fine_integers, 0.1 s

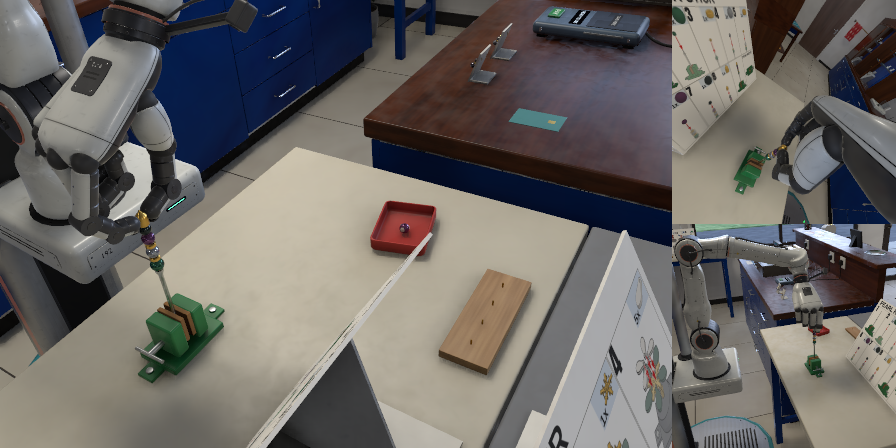R 495 -159 186, 1 -1 -100, 0 -100 1, 0, tips 25 50 155, 26 80 156, 9 64 89, -14 60 80, -31 59 73. Camera 992 -451 579, -49 62 -61, 82 57 -8
49470,-15880,18600,31359,26,218,35,2485,5026,15471,2611,7963,15612,910,6419,8879,-1443,5998,7974,-3111,5930,7270

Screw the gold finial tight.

49498,-15668,18542,30596,-7178,-35,0,2545,5642,15187,2685,7549,15395,913,6422,8870,-1475,6040,7926,-3032,5880,7318
